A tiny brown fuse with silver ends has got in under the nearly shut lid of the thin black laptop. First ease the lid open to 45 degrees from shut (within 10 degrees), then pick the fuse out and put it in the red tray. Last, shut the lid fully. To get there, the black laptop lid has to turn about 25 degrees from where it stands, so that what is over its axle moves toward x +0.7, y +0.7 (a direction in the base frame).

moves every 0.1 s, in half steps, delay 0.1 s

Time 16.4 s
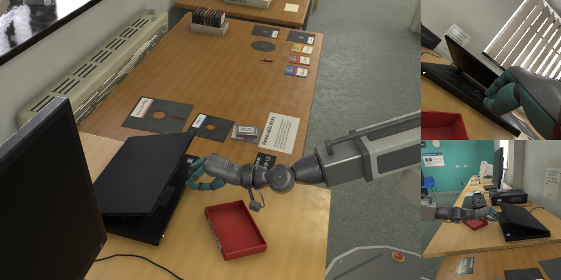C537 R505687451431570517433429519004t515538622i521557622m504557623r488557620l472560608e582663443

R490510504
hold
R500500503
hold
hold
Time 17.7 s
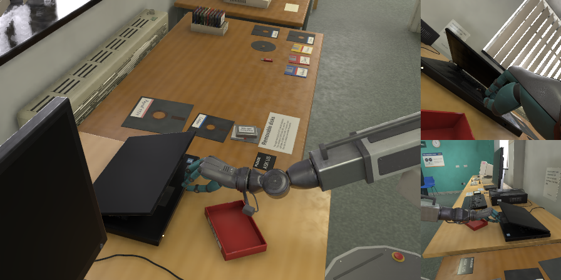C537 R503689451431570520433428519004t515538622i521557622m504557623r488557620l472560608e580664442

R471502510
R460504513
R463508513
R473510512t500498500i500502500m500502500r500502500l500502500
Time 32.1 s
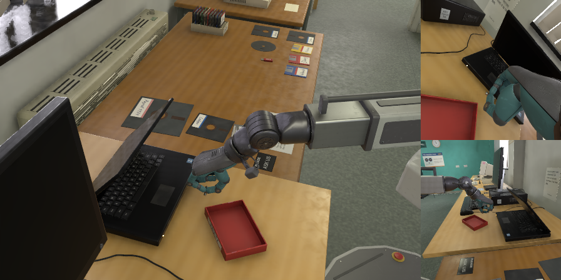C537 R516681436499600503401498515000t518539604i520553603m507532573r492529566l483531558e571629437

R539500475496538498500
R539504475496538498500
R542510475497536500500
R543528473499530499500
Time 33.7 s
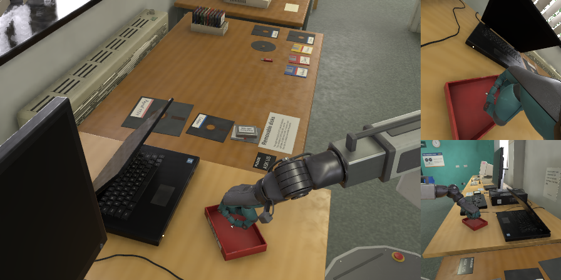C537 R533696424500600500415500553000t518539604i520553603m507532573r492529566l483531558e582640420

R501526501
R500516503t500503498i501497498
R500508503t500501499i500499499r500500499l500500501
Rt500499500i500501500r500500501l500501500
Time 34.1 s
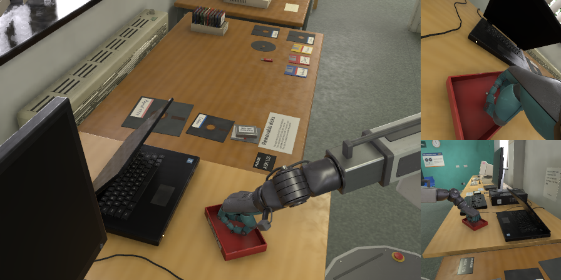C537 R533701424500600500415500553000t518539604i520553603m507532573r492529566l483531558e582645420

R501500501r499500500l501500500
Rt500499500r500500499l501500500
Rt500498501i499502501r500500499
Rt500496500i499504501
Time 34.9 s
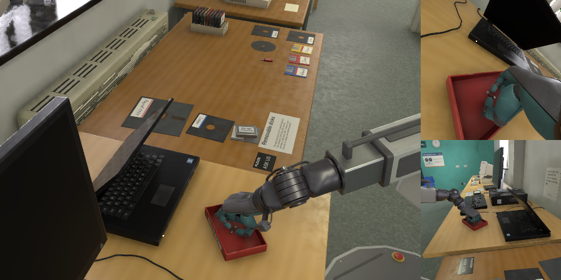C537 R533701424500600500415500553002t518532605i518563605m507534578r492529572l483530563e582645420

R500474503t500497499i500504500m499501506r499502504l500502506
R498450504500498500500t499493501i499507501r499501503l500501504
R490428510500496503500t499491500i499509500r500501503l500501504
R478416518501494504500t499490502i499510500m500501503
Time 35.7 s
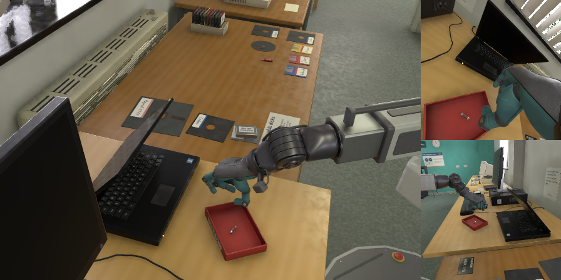C537 R523674432496600501411496545032t515512611i515583611m506535586r491532578l482532570e576624428

R446414542503486509500t499491510i500508511
R446414545503486509500t500494506
R446418545503486509500t501497503i500503501
R442424543503488506500t501498501i500502500
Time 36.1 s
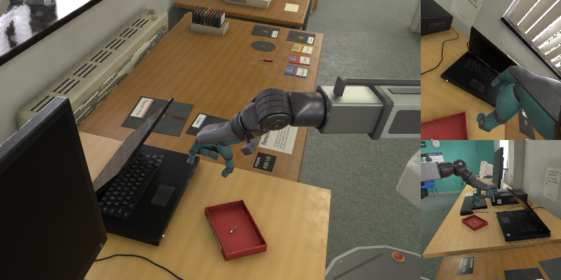C537 R511656441491600503407490535046t515503622i515591622m506536587r491532578l482532570e568611437

R430434543503490506500
R421448544503490506500
R414466542501492504500t499500500
R412484538500496503500
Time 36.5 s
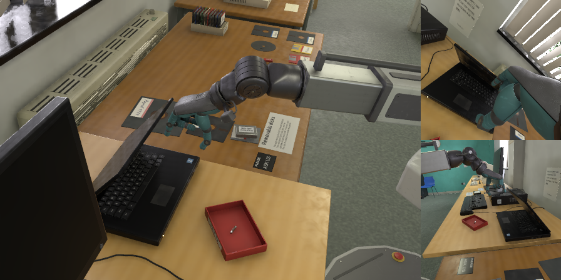C537 R498646448488599504405487529047t516502622i515593621m506536587r491532578l482532570e558604443

R415508529500498503500
R431526523
R458536514
R484532506
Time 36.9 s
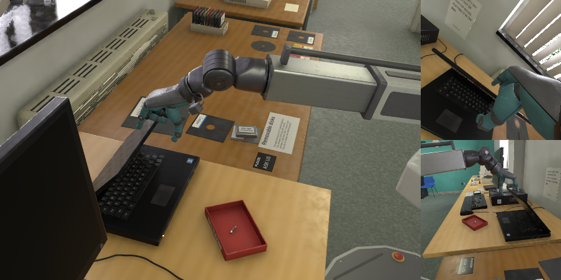C537 R482648454487599504405487528047t515503622i515593621m506536587r491532578l482532570e542604449

R500520503
hold
hold
hold
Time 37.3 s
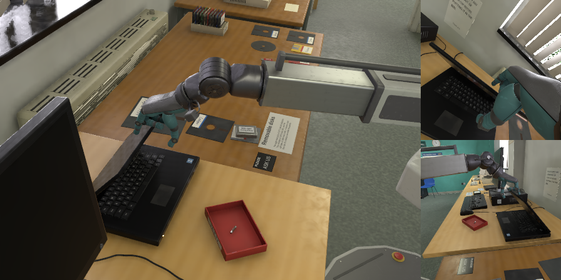C537 R481652454487599504405486528047t515503622i515593621m506536587r491532578l482532570e540608449

R511508500
R524518497
R537528493499500496500
R544536489497500494500
R547546489497500491500i500493502
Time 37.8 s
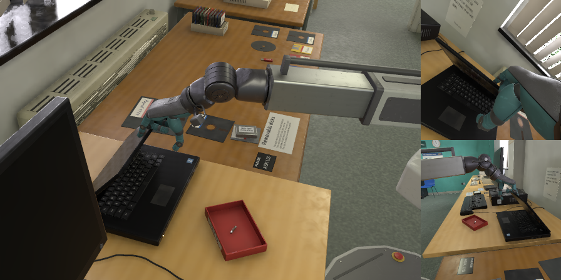C537 R486655453487599504405487528051t515503622i515600619m506536587r491532578l482532570e546612448

R546550490496500490500i501490503
R541554492496500490500i501488503
R539558492498500489500i501487503
R534560493498500489500i501488502
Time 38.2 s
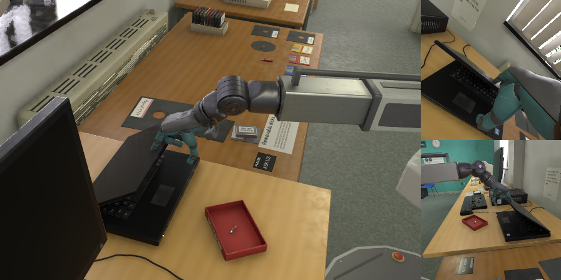C537 R495665450492600502404492528050t515502622i515598620m506536587r491532578l482532570e552619446

R530560494498500489500i501488502
R526562495496500490500i501488502
R523560495496500490500i501488502
R517554498497500491500i501487502
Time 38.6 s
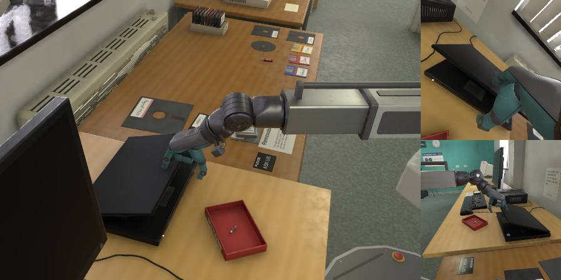C537 R500675449497600501404497528049t515502622i515596621m506536587r491532578l482532570e554625446

R511544498499500493500i501487502
R507534499497500494500
R506526500
R504520502499500496500
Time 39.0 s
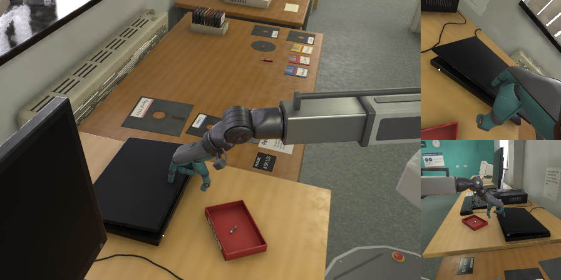C537 R502684448500600500404501528046t515503622i515590622m506536587r491532578l482532570e555633446

R504516502
R503514503i500493500
R501512501
R501510501
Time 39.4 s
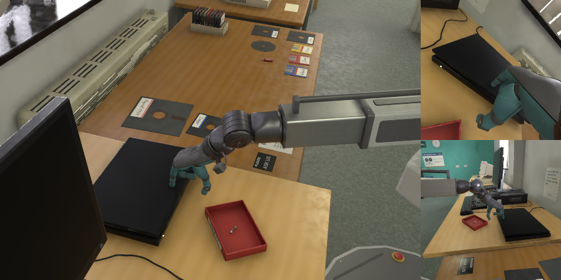C537 R503687448501600500404501528045t515503622i515589622m506536587r491532578l482532570e555634446

R501510501i501494501
R503512503499500496500i501493501
R503512503i501491501
R501512501
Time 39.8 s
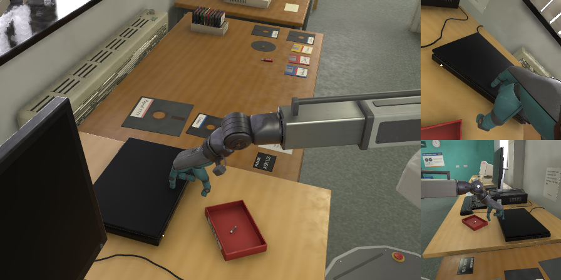C537 R503688448502600500404502528045t515503622i515588622m506536587r491532578l482532570e555635446

R501514501i501490501
R503516503
R503518503
R503520503
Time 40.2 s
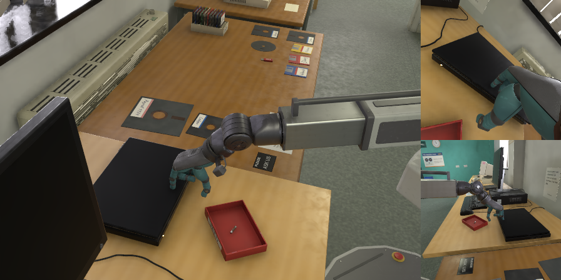C537 R503689448500600500404500528044t515503622i515587622m506536587r491532578l482532570e555636446

hold
hold
R503496503
R504470502
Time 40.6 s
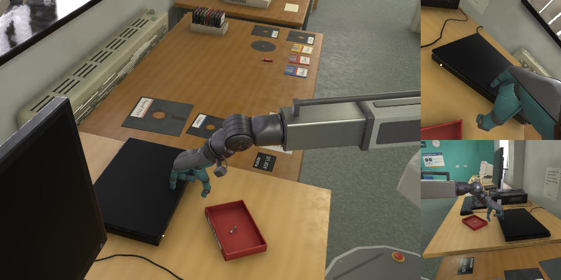C537 R503689448500600500404500528044t515503622i515587622m506536587r491532578l482532570e555636446

R506434500i501493500
R510408499i499509499
R517402498i499513499
R521408497i499513499
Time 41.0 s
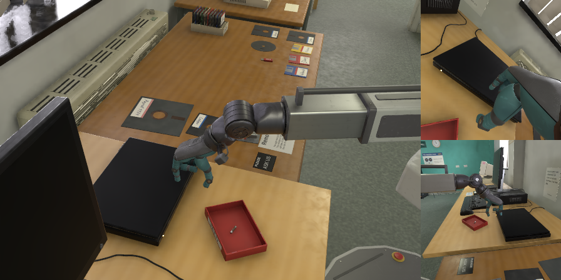C537 R504677447502600499404502528040t515503622i516580623m506536587r491532578l482532570e556626445

R520428498
R514450498
R506476500
R501490501
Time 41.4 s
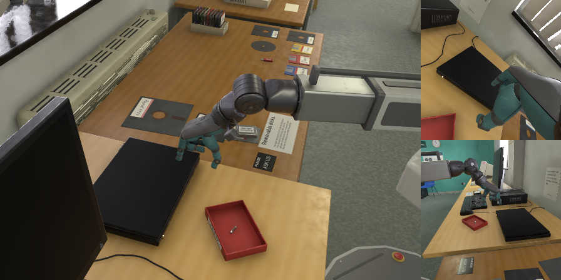C537 R508661446503600499404503528047t515503622i515592622m506536587r491532578l482532570e559612445

hold
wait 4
R503502503
hold
R500500503
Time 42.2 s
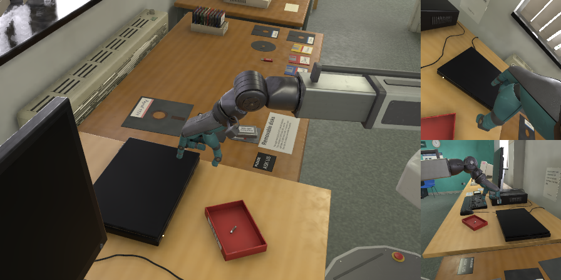C537 R508661446503600499404503528047t515503622i515592622m506536587r491532578l482532570e559612445

hold
hold
hold
hold
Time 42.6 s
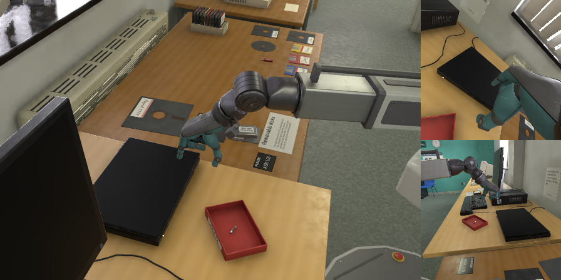C537 R508661446503600499404503528047t515503622i515592622m506536587r491532578l482532570e559612445

hold
hold
hold
hold
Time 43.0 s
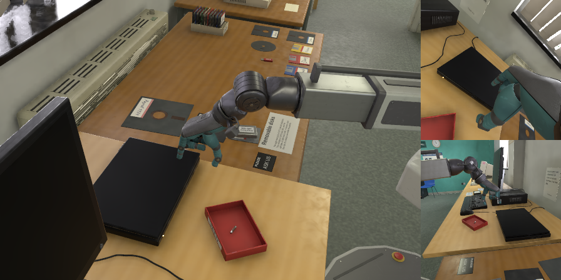C537 R508661446503600499404503528047t515503622i515592622m506536587r491532578l482532570e559612445

hold
hold
hold
hold
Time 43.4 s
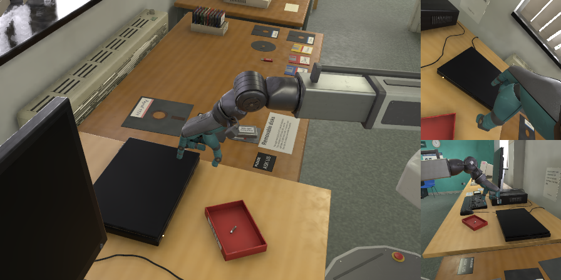C537 R508661446503600499404503528047t515503622i515592622m506536587r491532578l482532570e559612445

done
